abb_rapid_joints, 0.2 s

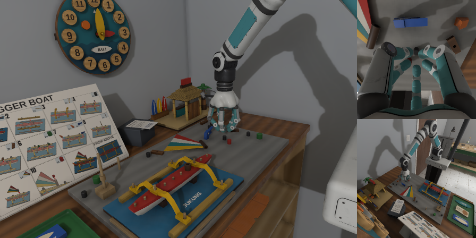R joints 17 33 103 0 45 127, 572 -156 71, 0 0 -100, -81 -59 0, 26, tips 0 -24 146, 19 -6 145, 11 16 145, -11 16 145, -19 -6 145. Torso joints 661. Base. Camera 119 589 432, 64 -69 -35, -75 -66 -6
MoveAbsJ [17.1,32.6,102.8,0.1,44.7,126.5], vmax, fine, tool0;
g_MoveTo 26.0;
Set_thumb [0.0,-24.1,145.6];
Set_index [18.6,-6.1,144.7];
Set_middle [11.4,15.8,144.8];
Set_ring [-11.2,15.8,145.0];
Set_little [-18.5,-6.0,144.7];
Set_torso [660.5];
Set_base [0.0,0.0,0.0];

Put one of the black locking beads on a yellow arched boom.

g_MoveTo 29.3;
Set_thumb [0.0,-24.5,147.0];
Set_index [20.6,-7.1,145.7];
Set_middle [12.4,16.8,145.9];
Set_ring [-12.2,16.8,146.0];
Set_little [-20.5,-7.0,145.7];
